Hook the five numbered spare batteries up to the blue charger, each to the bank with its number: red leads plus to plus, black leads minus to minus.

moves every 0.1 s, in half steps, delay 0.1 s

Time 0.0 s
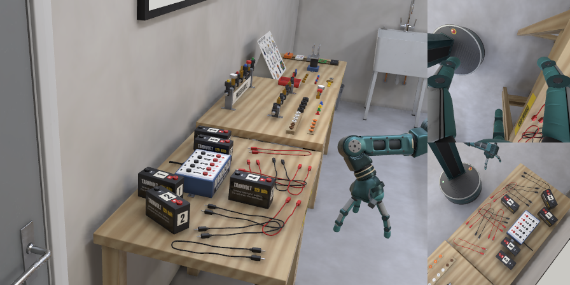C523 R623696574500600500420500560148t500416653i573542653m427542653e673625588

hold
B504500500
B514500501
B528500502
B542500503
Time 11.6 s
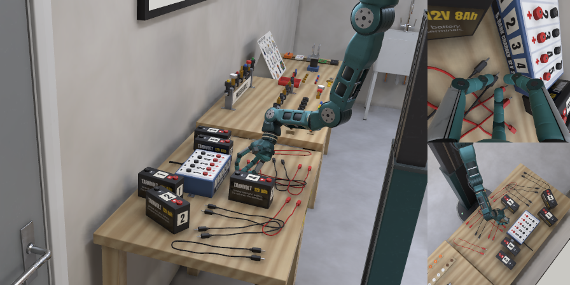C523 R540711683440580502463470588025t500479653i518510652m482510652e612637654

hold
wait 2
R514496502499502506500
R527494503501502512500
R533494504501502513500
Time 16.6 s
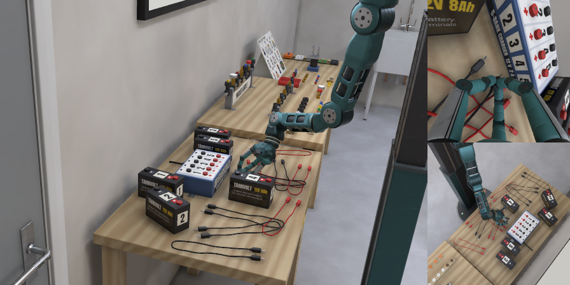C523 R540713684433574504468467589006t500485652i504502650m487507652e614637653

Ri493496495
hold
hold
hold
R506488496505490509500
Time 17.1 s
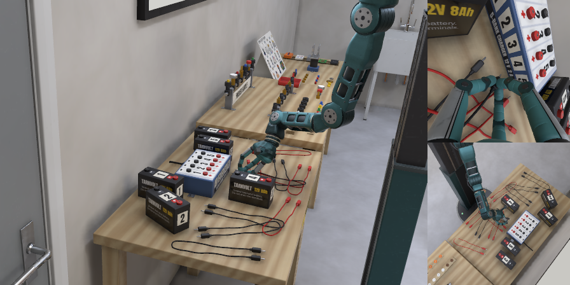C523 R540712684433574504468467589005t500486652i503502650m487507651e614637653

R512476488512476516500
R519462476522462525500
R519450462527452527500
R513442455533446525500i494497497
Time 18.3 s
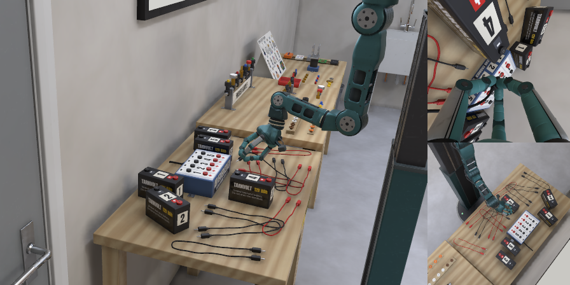C523 R538686663430568479432427493005t500486652i503502650m488507652e624639642

R490488472552458490500
R492492473552456490500
R493492471552456490500
R493494471550456489500
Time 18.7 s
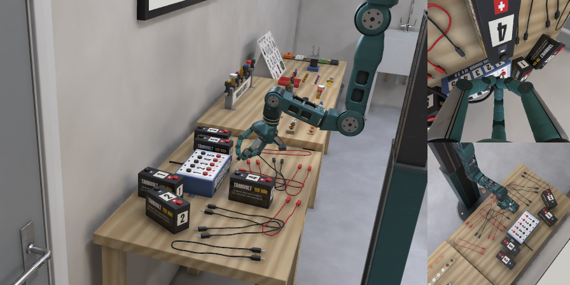C523 R536684658439578486435441453005t500486652i503502650m488507652e623639642

R493494471549454487500
R492494473549454487500
R494496473550456485500
R496498474552458486500
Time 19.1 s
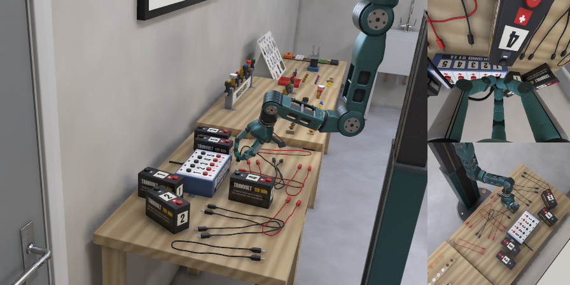C523 R535683653450586497452469418005t500486652i503502650m488507652e621639641

R497498477553462488500
R500500480550464489500i495497497m510493494
R503504484545470491500
R502510490527482494500
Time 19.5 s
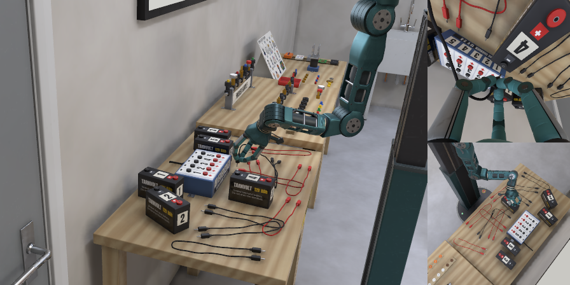C523 R535683648456588517477507403005t500486652i503502650m488507652e619639640

R502516496510492498500m510493494
Rm510493494
Rm510493494
Ri493496495
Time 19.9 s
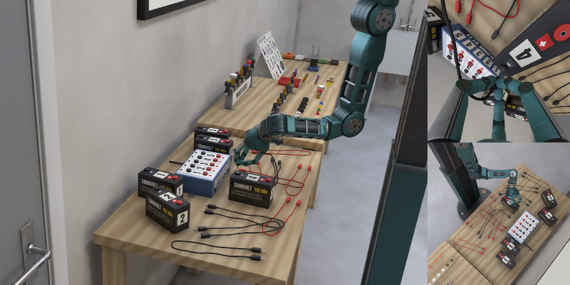C523 R535685647457587524486520403005t500486652i503502650m488507652e620639639

hold
hold
R502506501
R505512504
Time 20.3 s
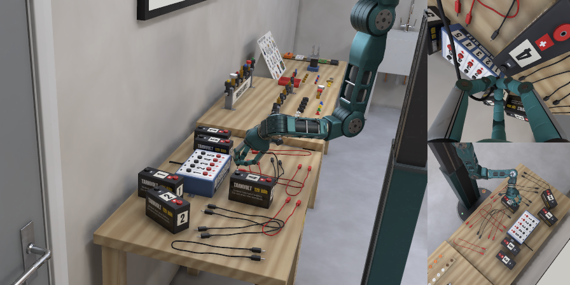C523 R535685647457587524486519403005t500486652i503502650m488507652e620639639

hold
hold
hold
hold
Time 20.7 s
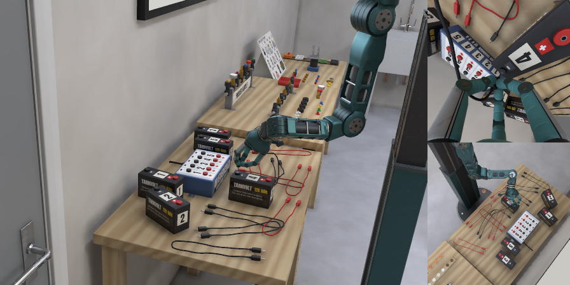C523 R536686648457587524486519403005t500486652i503502650m488507652e620639640

R499508497502500496500
R496514498501500492500
R498518499
R500518500
R500516500
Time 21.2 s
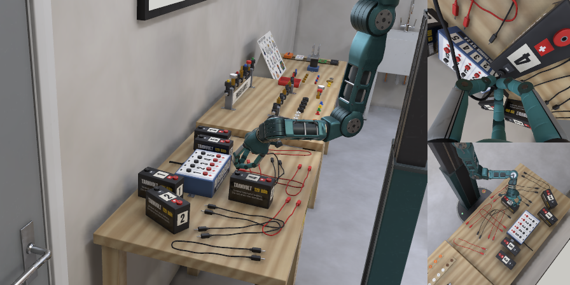C523 R535689648460588524486521403004t500486652i502501649m488507651e618638639

R500510500t500510495i492495495m512493493
Rt500511495i491495495m513492493
R500506500t500512494i489494493m515491491
hold
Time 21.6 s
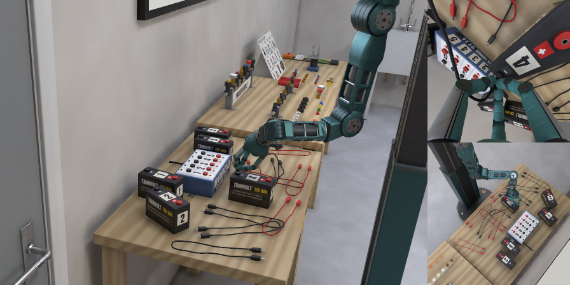C523 R536690648460588524486521403004t500486652i502501649m488507651e618638639

R497508501
R497508503
R497508503
hold
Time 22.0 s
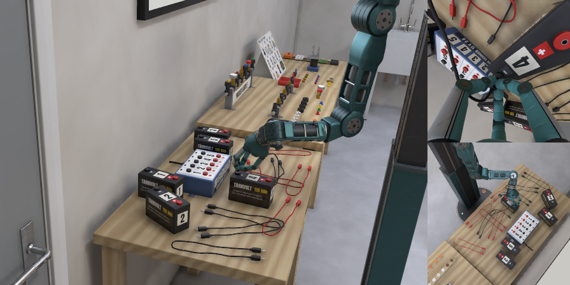C523 R536691647459588524486521403003t500486652i501501649m488507651e618638639

hold
R497500501t500511495i493496495m513493493
Rt500504498i502501500m506497497
Rt500497500i512507503m498501500
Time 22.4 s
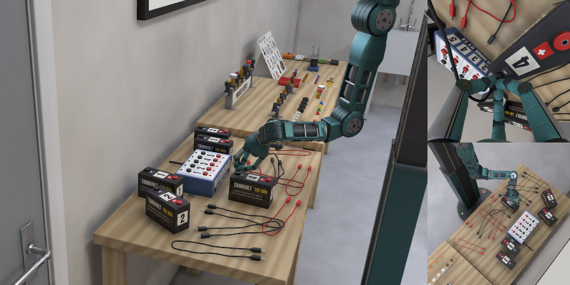C523 R536691647460588524487520403003t500486652i501501649m488507651e618639639

R500498500499500497500t500495501i515509504m495503501
R497492501492498483500t500495501i515509504m495503502
R491482505482496470500t500496501i508505502m495503502
R488478508479494463500t500498500m498501500
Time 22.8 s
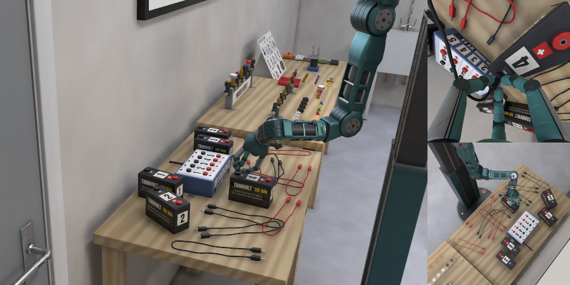C523 R535690648466592521489518402021t500481653i516509652m484509653e615638638

R488478508478494460500
R485478509478494460500t500501500
R484480511479494463500
R490486507486496477500
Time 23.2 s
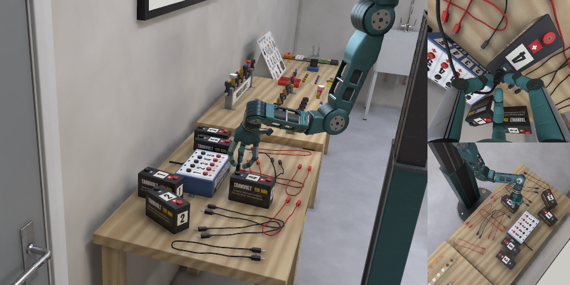C523 R533685649492600504496504400023t500480653i517510653m483510652e600635638

hold
hold
R502500501500500500500
R500500500
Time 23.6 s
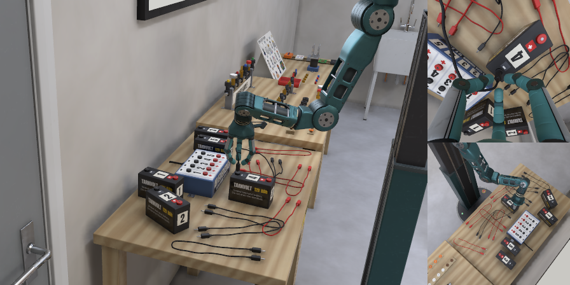C523 R533684649500600500497500400023t500481653i517510653m483510652e598634638

hold
Rt500504500i496498500m503498501
Rt500506500i495497500
R499500502m504498500
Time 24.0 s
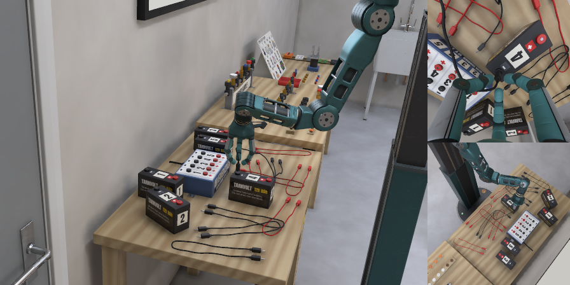C523 R533684649500600500497500400022t500481653i517510653m483510652e598634638

Rt500506500i495497500m505497500
Rt500506500i495497500m505497500
Rt500506500i495497500m505497500
Rt500506499i494497499m505497499
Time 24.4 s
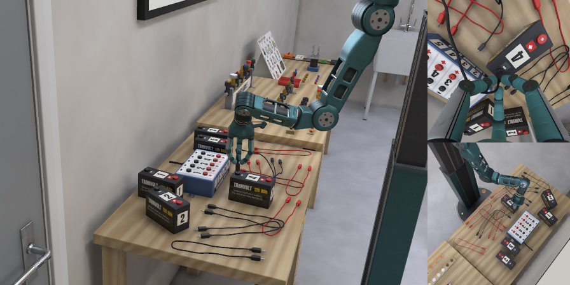C523 R533684650500600500497500400009t500489653i511506653m488507653e598634638

R500504500t500506499i494497499m506497499
R500508500t500506499i495497499
R503514499t500501499i495497499m506497499
R503518499i494497499m502499499
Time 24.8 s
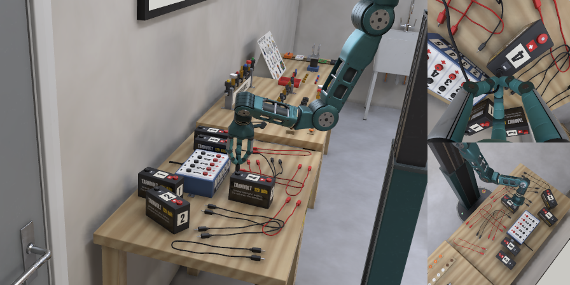C523 R533685650499600500497500400001t500492654i507504653m490506654e598634638

R505522498t500505498i496498498m505497498
R504522500t500508496i492496495m509495495
R504524500t500511495i488493492m513493493
Rt500512494i487492491m514492492
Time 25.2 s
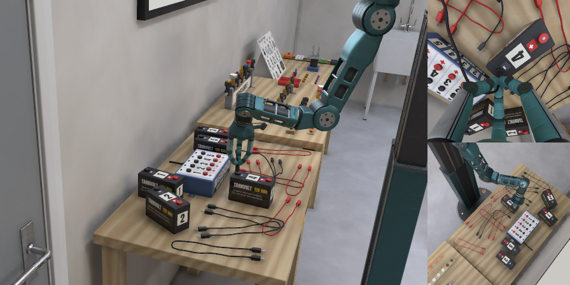C523 R533685649498600500497500400001t500492653i506504653m490506653e598634638

R504524500
hold
hold
R497500501500500500500t500511495i488493492
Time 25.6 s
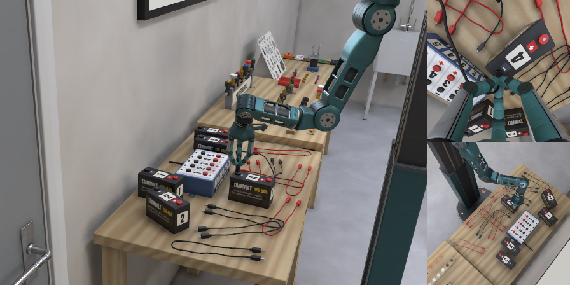C523 R533686649499600500497500400000t500493653i506503653m490505653e598634638

R500500500t500503497i495497495m507496495
R498500499501500498500t500493499i507504499m497502498
Rt500487499i513507500m492505499
R500492500t500486500i514508501m490506500
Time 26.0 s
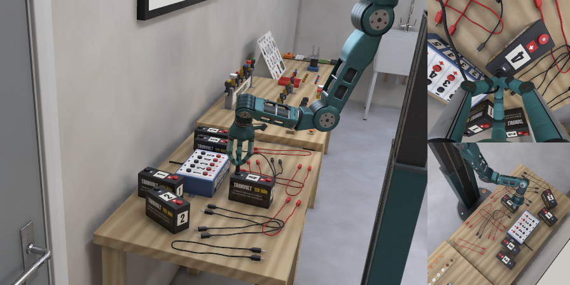C523 R533686649499600500497500400004t500489652i507504651m490506652e599635638

R502482501t500489500i510506501
R500464500t500493501i504502501m497502501
R500450500t500496500
R500438500
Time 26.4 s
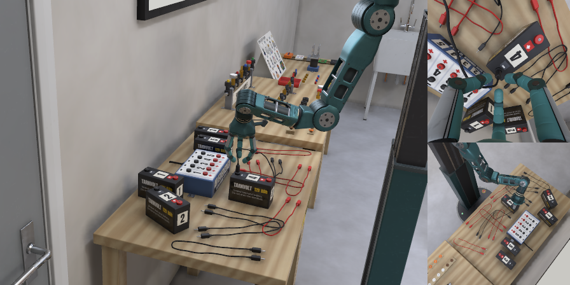C523 R533679649499600500497500400029t500475652i519511653m481511653e598634638

R500438500t500501500
R498460499t500502501
R500486500t500504501
Rt500503500
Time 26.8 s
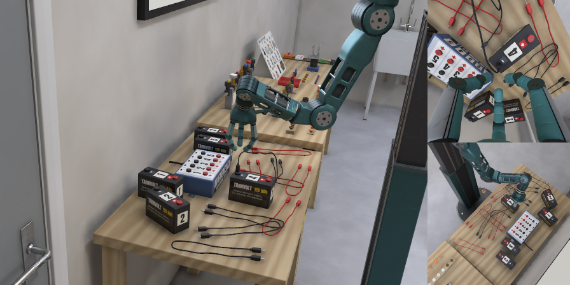C523 R533671649499600500497500400027t500477653i519511653m482511653e596634638

hold
hold
R494494513494510508500
R489488526488520519500
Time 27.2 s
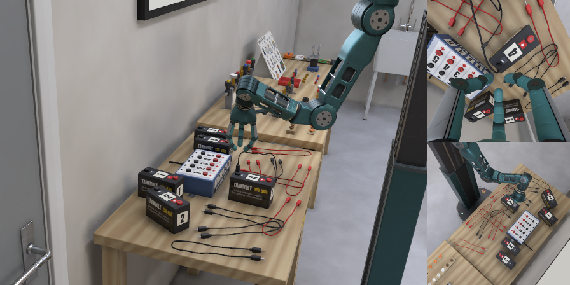C523 R533671649499600500497500400026t500479653i519511653m482511653e596634638

R488486543479532528500
R488490553475542533500
R490494559472548534500
R495498557473550532500
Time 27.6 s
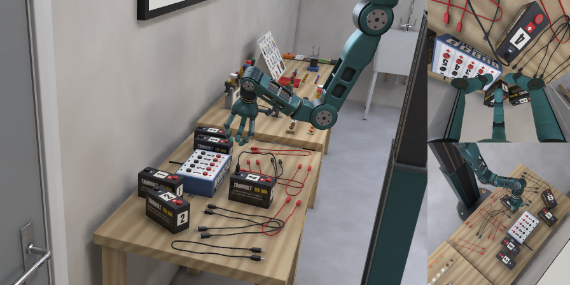C523 R529668660474596486471479407026t500479653i519511653m482511653e600635644

R498502554472552529500
R499506552472552529500
R499508552471552527500
R500510550470552524500
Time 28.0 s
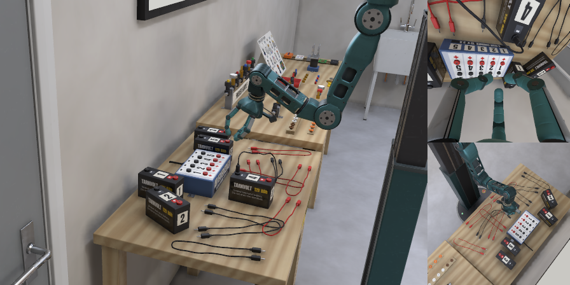C523 R528669670449584482447453430026t500479653i519511653m482511653e606636648

R502512551471554522500
R504516550471554522500
R508518547470554519500
R511522544469554517500
